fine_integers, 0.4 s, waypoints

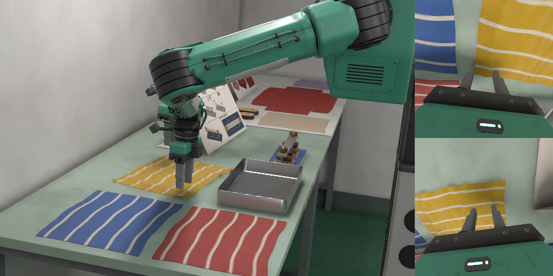R 614 -208 80, 0 1 -100, -16 -99 -1, 35. L 495 40 40, 0 -1 -100, -15 -99 1, 43. Base. Camera 57 1608 614, 23 -94 -26, -97 -25 6
61436,-20756,8025,-31231,2542,-25,3462,49455,3999,4045,31263,-2356,-69,4341,0,0,0

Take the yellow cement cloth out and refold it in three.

65261,-11250,7233,-31286,2661,-34,3912,49441,4064,4019,31262,-2352,-73,4341,5,12,1
